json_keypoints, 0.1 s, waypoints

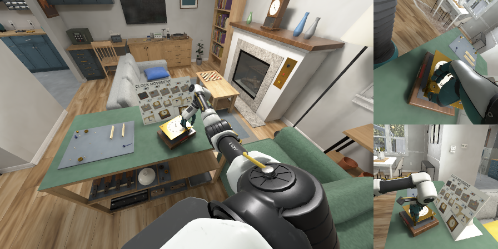R 515 -392 99, 1 0 -100, 9 100 0, 30, tips 15 24 125, 24 69 125, 6 69 125, -10 40 66, -22 39 59. Base. Head -35 46. Camera 59 -52 698, 57 -40 -72, -58 -81 0
{"arm": {"points": [514.9, -392.7, 219.2, 513.4, -417.4, 99.2, 517.6, -367.5, 99.3], "thumb": [15.1, 24.3, 124.6], "index": [23.9, 69.4, 125.5], "middle": [6.4, 69.2, 125.5], "ring": [-9.8, 40.1, 66.3], "little": [-21.6, 39.2, 59.4]}, "base": [0.0, 0.0, 0.000], "head": [-0.619, 0.800]}

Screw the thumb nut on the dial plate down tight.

{"arm": {"points": [514.9, -391.6, 219.5, 514.7, -416.6, 99.5, 515.5, -366.3, 99.6], "thumb": [15.1, 23.8, 124.6], "index": [23.8, 69.2, 125.4], "middle": [6.4, 69.4, 125.4], "ring": [-9.9, 39.8, 65.8], "little": [-21.3, 39.1, 58.9]}, "base": [-0.2, 0.0, -0.001]}
